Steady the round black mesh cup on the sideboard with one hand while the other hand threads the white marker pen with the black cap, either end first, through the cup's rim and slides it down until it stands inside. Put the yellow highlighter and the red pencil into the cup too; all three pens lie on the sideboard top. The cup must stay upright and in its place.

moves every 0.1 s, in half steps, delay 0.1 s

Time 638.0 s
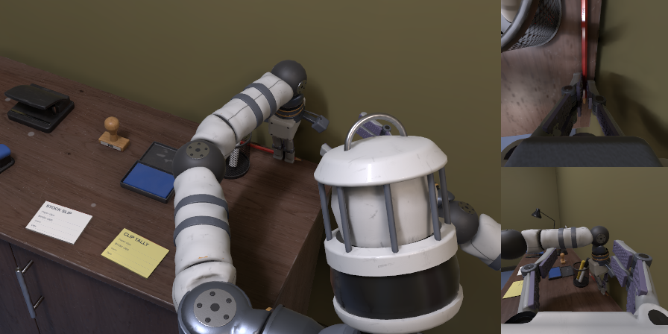C546 R553701463429491570571500571086e649719386 L534758512506599515537484592006e491705448

L490414496500516500500
L490412496500516500500
L488408495500516494500e507464498
L487408494499512489500
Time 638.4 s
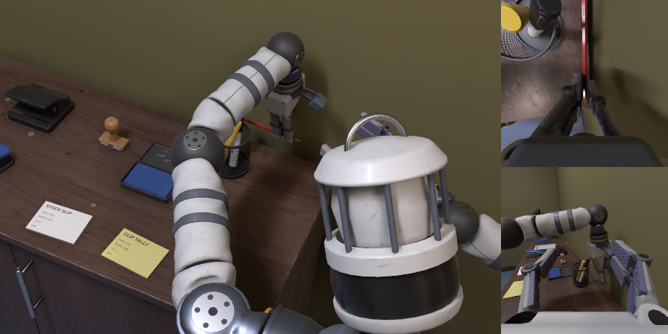C546 R553701463429491570571500571086e649719386 L532740511508599514547484587006e491697447

L481418494497504479500
L480430493494496471500
L478444494492490467500
L480454493492486467500
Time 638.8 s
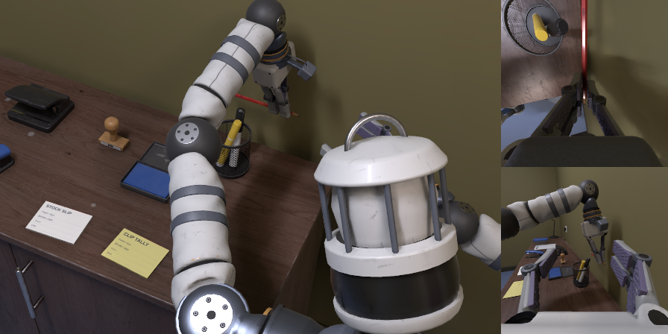C546 R553701463429491570571500571086e649719386 L528723509522597512547479586006e488691445

L480462493493486465500
L481462494493486465500
L480466493493486465500
L478468492493486465500
